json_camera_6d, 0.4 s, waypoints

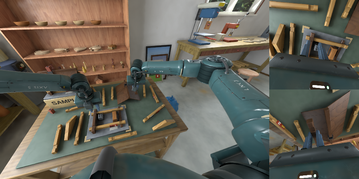R 6 -11 633, -4 49 87, -99 7 -8, 14. L -225 110 509, -5 65 76, 97 -16 20, 27. Base. Camera 501, 0 -77 -64
{"right": {"position": [0.006, -0.011, 0.633], "rotation": [0.097, 0.870, -0.483, -0.995, 0.067, -0.079], "gripper": 0.014}, "left": {"position": [-0.225, 0.110, 0.509], "rotation": [-0.254, -0.746, 0.616, 0.966, -0.163, 0.201], "gripper": 0.027}, "base": [0.000, 0.000, 0.000]}

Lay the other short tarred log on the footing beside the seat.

{"right": {"position": [-0.059, 0.087, 0.520], "rotation": [0.185, 0.860, -0.475, -0.980, 0.128, -0.151], "gripper": 0.009}, "left": {"position": [-0.232, 0.029, 0.613], "rotation": [-0.278, -0.742, 0.610, 0.959, -0.181, 0.217], "gripper": 0.027}, "base": [0.000, 0.000, 0.000]}
